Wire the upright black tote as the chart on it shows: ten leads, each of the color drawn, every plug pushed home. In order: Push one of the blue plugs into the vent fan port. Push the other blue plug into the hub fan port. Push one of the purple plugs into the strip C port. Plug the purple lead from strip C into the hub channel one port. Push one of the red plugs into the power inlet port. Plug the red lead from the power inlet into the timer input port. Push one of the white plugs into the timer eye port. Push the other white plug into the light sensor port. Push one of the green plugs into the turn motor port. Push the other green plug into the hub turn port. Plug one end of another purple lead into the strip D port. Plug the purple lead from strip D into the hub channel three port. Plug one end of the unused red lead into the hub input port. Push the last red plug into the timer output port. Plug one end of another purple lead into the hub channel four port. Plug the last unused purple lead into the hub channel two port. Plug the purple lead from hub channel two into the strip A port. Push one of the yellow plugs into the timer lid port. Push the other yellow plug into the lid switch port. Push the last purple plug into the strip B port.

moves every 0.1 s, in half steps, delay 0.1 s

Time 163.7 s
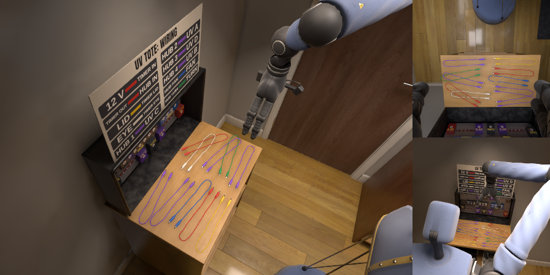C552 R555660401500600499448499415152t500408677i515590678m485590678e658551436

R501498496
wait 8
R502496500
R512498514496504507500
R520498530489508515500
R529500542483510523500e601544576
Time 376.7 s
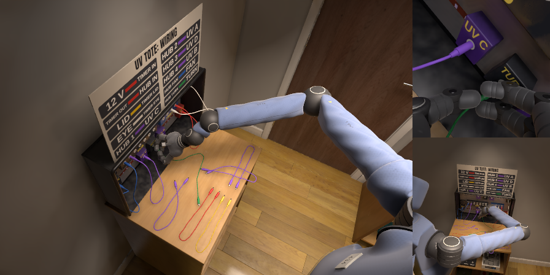C552 R459767433435573520480458589000t500488659i515508659m485503660e619681442

R504478501496514516500e527512501
R504478501494516518500
R502482500495516520500
R500484502495516522500
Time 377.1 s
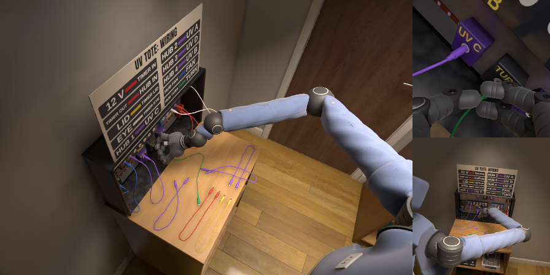C552 R460764433431569523490460591000t500487659i515508659m485504660e624683442

R499484502493516522500t500506497i500499500m500496498
R499486502493516522500
R499486504495516520500t500507496i500498499m500495497
R491492506495510514500e509516496
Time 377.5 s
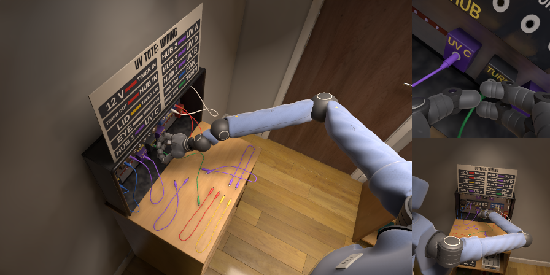C552 R460762433425559528506464593000t500487659i515508659m485504660e630689441

R485494508t500508496e496504499
R483496506
R484498508t500510495i500498499m500494497
hold
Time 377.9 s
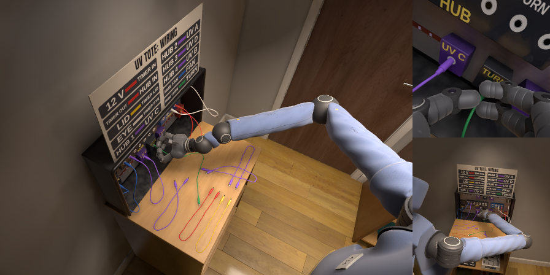C552 R460761434423556530512467594000t500487659i515506658m485504659e631691441

hold
hold
Rt500511494i500499499m500492497
hold
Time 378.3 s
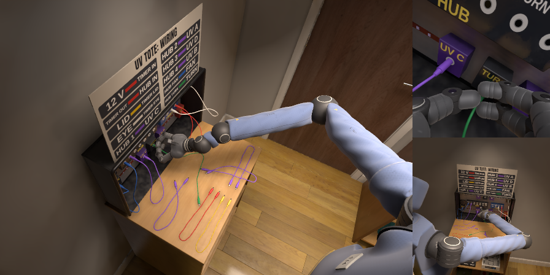C552 R459761434423556530512467594000t500488659i515505657m485504659e631691441

R493494504t500506496i500503500m500498498
R496494501t500498499i500510503m500508501
R498494500t500492500i500515503m500515501
R501496498t500490501m500516502
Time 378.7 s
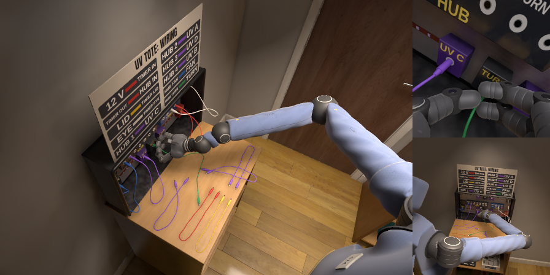C552 R459761435422556530512467594000t500488658i515507657m485505658e631691441

R509496494t500491501m500514501
R518496489t500497501m500505501
R531486482m500501500
R544476477502498500500t500501500e539486507
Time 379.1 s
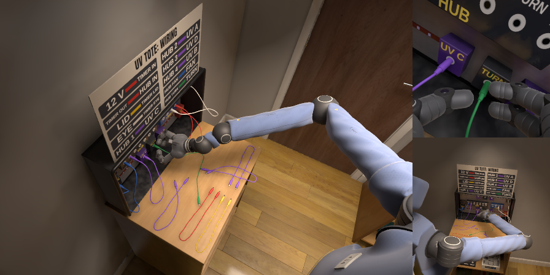C552 R460761434422556530512467594020t500478659i515519660m485522660e633692441

R560466475505490497500m500499500e554468511
R570460468510476491500m500499500e567454514
R570460466517460485500e567444514
R562460466522444480500e559434514
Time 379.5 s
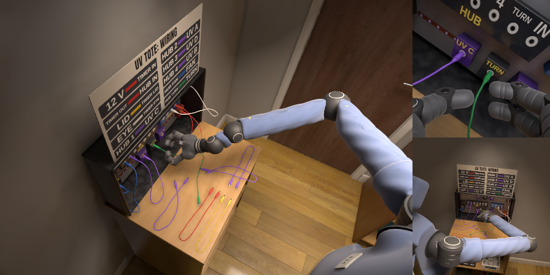C552 R472755429422556526504463593019t500479659i515519660m485521660e644686443

R549464463525436477500e538430513
R539466459527434477500e517430512
R530470453527432477500e497434511
R523470451525432475500e476434510
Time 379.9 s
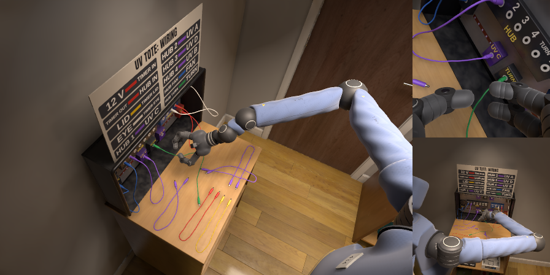C552 R484748420424565504460449576019t500479659i515520660m485520660e652672446

R517470451524432473500e453428510
R512472450524430473500e432424507
R512472448522430474500
R512470448522430472500
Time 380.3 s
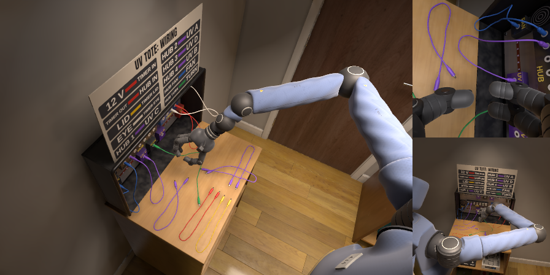C552 R488743410439578483423447536019t500479659i515520660m485520660e644657447

R511472446519430470500
R509470444517432469500e376414481
R510470440514434466500e365406472
R511468437512434464500
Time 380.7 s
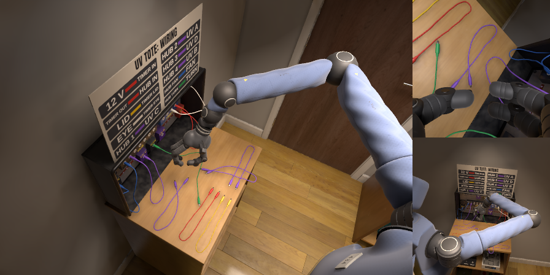C552 R492738398467590471409462486019t500479659i515520660m485520660e624641446

R511470437508440467500
R510470440507450469500e371422446
R510476450504464474500e398418447
R509480461501476481500e428442458
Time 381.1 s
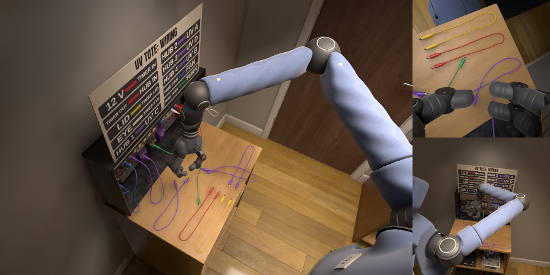C552 R495733386500595470418483446019t500479659i515520660m485520660e598624437

R505488478e461476477
hold
hold
hold
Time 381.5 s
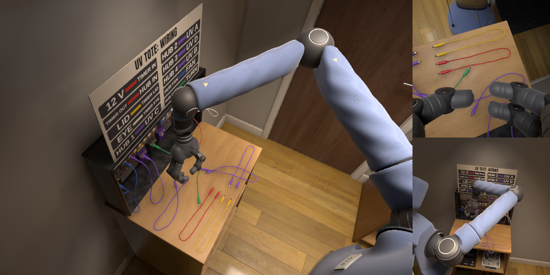C552 R496730381511595471423490437019t500479659i515520660m485520660e589616432

hold
hold
R500498494
hold
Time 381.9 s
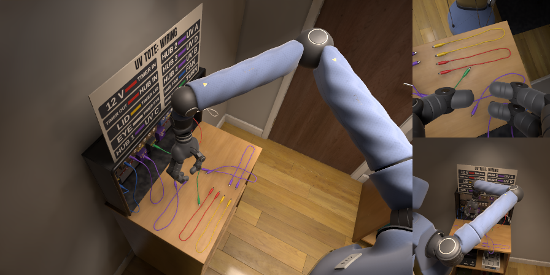C552 R496731381511595471423490437019t500479659i515520660m485520660e588616431

hold
hold
R505518497500502498500
R511538495500504498500
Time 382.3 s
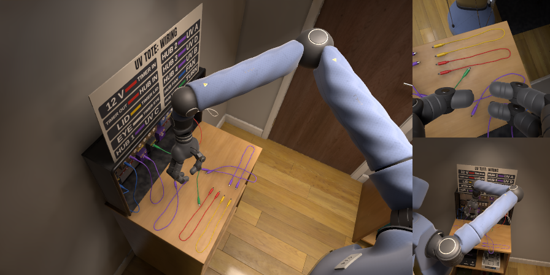C552 R496731381511595471423490437019t500479659i515520660m485520660e589616431

R518560498500510498500
R522576499497516497500
R526588498497520495500e515566519
R526592498497522495500e517568518
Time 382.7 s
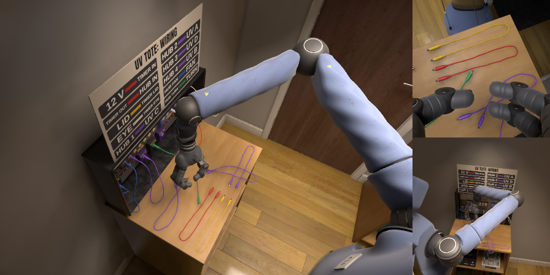C552 R500743381511595469418491443019t500479659i515520660m485520660e590626434

R526596496497522495500e516574517
R528596497497520495500e518576514
R524588498497514497500e515566511
R522574497498510499500
